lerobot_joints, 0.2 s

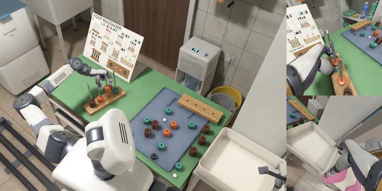R joints -33 69 76 117 86 -97 7, 354 -518 272, 0 0 -100, 100 0 0, 96, tips 15 -12 123, 21 106 124, 4 106 125, -13 107 122, -28 104 102. L joints 50 69 -47 81 114 -62 -16, 567 379 105, -14 -46 -88, -92 38 -5, 27, tips 16 -24 125, 24 -65 125, 6 -67 125, -10 -43 56, -22 -42 51. Torso joints 672. Base. Camera -203 -269 1186, 57 31 -76, 48 -88 0
{"right_j1.pos": -32.8, "right_j2.pos": 69.5, "right_j3.pos": 75.6, "right_j4.pos": 116.6, "right_j5.pos": 85.8, "right_j6.pos": -97.2, "right_j7.pos": 6.7, "right_grip.pos": 100, "right_thumb_x.pos": 14.9, "right_thumb_y.pos": -12.0, "right_thumb_z.pos": 123.1, "right_index_x.pos": 21.1, "right_index_y.pos": 105.6, "right_index_z.pos": 124.2, "right_middle_x.pos": 3.9, "right_middle_y.pos": 106.3, "right_middle_z.pos": 125.3, "right_ring_x.pos": -12.6, "right_ring_y.pos": 106.7, "right_ring_z.pos": 121.6, "right_little_x.pos": -28.1, "right_little_y.pos": 104.4, "right_little_z.pos": 102.2, "left_j1.pos": 49.9, "left_j2.pos": 68.8, "left_j3.pos": -47.1, "left_j4.pos": 80.7, "left_j5.pos": 114.0, "left_j6.pos": -61.6, "left_j7.pos": -15.8, "left_grip.pos": 28, "left_thumb_x.pos": 15.7, "left_thumb_y.pos": -24.0, "left_thumb_z.pos": 124.5, "left_index_x.pos": 23.8, "left_index_y.pos": -65.0, "left_index_z.pos": 125.4, "left_middle_x.pos": 6.0, "left_middle_y.pos": -67.0, "left_middle_z.pos": 125.5, "left_ring_x.pos": -10.0, "left_ring_y.pos": -43.2, "left_ring_z.pos": 55.7, "left_little_x.pos": -21.7, "left_little_y.pos": -41.6, "left_little_z.pos": 51.1, "t1.pos": 672.2, "forward.pos": 0.0, "left.pos": 0.0, "turn_left.pos": 0.0}

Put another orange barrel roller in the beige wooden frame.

{"right_j1.pos": -32.8, "right_j2.pos": 69.3, "right_j3.pos": 75.5, "right_j4.pos": 116.7, "right_j5.pos": 85.7, "right_j6.pos": -97.1, "right_j7.pos": 6.6, "right_grip.pos": 100, "right_thumb_x.pos": 14.9, "right_thumb_y.pos": -12.0, "right_thumb_z.pos": 123.1, "right_index_x.pos": 21.1, "right_index_y.pos": 105.6, "right_index_z.pos": 124.3, "right_middle_x.pos": 3.9, "right_middle_y.pos": 106.3, "right_middle_z.pos": 125.3, "right_ring_x.pos": -12.6, "right_ring_y.pos": 106.7, "right_ring_z.pos": 121.6, "right_little_x.pos": -28.1, "right_little_y.pos": 104.3, "right_little_z.pos": 102.2, "left_j1.pos": 46.7, "left_j2.pos": 67.7, "left_j3.pos": -48.4, "left_j4.pos": 79.1, "left_j5.pos": 115.1, "left_j6.pos": -58.1, "left_j7.pos": -19.7, "left_grip.pos": 13, "left_thumb_x.pos": 16.5, "left_thumb_y.pos": -39.9, "left_thumb_z.pos": 120.5, "left_index_x.pos": 22.7, "left_index_y.pos": -58.2, "left_index_z.pos": 123.7, "left_middle_x.pos": 5.9, "left_middle_y.pos": -57.2, "left_middle_z.pos": 121.7, "left_ring_x.pos": -10.1, "left_ring_y.pos": -43.5, "left_ring_z.pos": 55.5, "left_little_x.pos": -21.0, "left_little_y.pos": -40.8, "left_little_z.pos": 52.0, "t1.pos": 673.3, "forward.pos": 0.0, "left.pos": 0.1, "turn_left.pos": 0.0}
